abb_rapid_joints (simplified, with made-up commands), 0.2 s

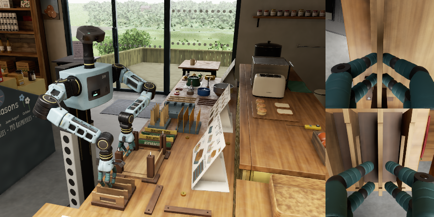R joints 96 62 -124 89 -87 61 -80, 477 -383 875, 0 0 -100, 26 -97 0, 16, tips 19 -16 131, 19 16 131, -19 16 131, -19 -16 131. L joints 72 2 -101 86 -106 78 103, 363 -79 858, -3 0 -100, 97 26 -3, 1, tips 19 9 130, 19 -8 131, -19 -9 131, -19 9 130. Torso joints 754. Base. Camera 1259 -1248 1676, -46 82 -35, 87 49 0
T_ROB_R: MoveAbsJ [95.9,62.4,-124.0,89.0,-86.5,61.1,-80.3], v10, fine, tool0;
T_ROB_R: g_MoveTo 16.3;
T_ROB_R: Set_thumb [18.7,-16.4,131.3];
T_ROB_R: Set_index [18.6,16.1,131.2];
T_ROB_R: Set_middle [-18.6,15.6,131.2];
T_ROB_R: Set_ring [-18.6,-15.7,131.0];
T_ROB_L: MoveAbsJ [72.0,1.7,-101.1,86.2,-106.0,77.8,102.8], v10, fine, tool0;
T_ROB_L: g_MoveTo 1.3;
T_ROB_L: Set_thumb [18.8,9.0,129.8];
T_ROB_L: Set_index [18.6,-8.5,130.8];
T_ROB_L: Set_middle [-18.6,-8.5,130.7];
T_ROB_L: Set_ring [-18.6,9.0,130.5];
Set_torso [753.5];
Set_base [0.0,0.0,0.0];

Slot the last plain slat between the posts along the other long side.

T_ROB_R: g_MoveTo 16.6;
T_ROB_R: Set_thumb [18.7,-15.9,131.7];
T_ROB_R: Set_index [18.6,16.4,131.3];
T_ROB_R: Set_middle [-18.6,15.9,131.3];
T_ROB_R: Set_ring [-18.6,-16.0,131.6];
T_ROB_L: MoveAbsJ [69.7,1.1,-103.0,83.7,-108.0,75.2,102.1], v150, fine, tool0;
T_ROB_L: g_MoveTo 0.0;
T_ROB_L: Set_thumb [18.8,-11.1,118.8];
T_ROB_L: Set_index [18.6,24.5,107.3];
T_ROB_L: Set_middle [-18.6,23.8,108.1];
T_ROB_L: Set_ring [-18.6,-22.8,108.6];
Set_base [0.1,0.1,0.0];
